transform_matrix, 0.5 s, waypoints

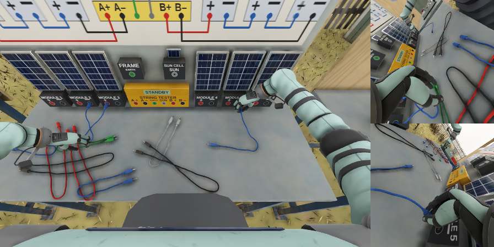R 535 -260 81, 12 -1 -99, 1 100 0, 8, tips 13 28 105, 19 48 106, 4 49 105. L 341 409 89, 13 5 -99, -43 90 -1, 26, tips 13 -20 105, 18 -58 105, 3 -58 105. Base. Head 0 54. Camera 73 1 631, 57 0 -82, 0 -100 0
right matrix: -0.992 0.006 0.123 0.535 0.005 1.000 -0.005 -0.260 -0.123 -0.005 -0.992 0.081; gripper: 0.008; thumb: 0.013 0.028 0.105; index: 0.019 0.048 0.106; middle: 0.004 0.049 0.105
left matrix: -0.893 -0.431 0.127 0.341 -0.428 0.902 0.055 0.409 -0.138 -0.005 -0.990 0.089; gripper: 0.026; thumb: 0.013 -0.020 0.105; index: 0.018 -0.058 0.105; middle: 0.003 -0.058 0.105
base: 0.000 0.000 0.000
head: -0.001 0.944

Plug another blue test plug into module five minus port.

right matrix: -0.987 0.032 0.157 0.542 0.031 0.999 -0.010 -0.260 -0.157 -0.005 -0.988 0.082; gripper: 0.000; thumb: 0.016 0.049 0.097; index: 0.017 0.035 0.100; middle: 0.004 0.043 0.103
left index: 0.018 -0.059 0.105
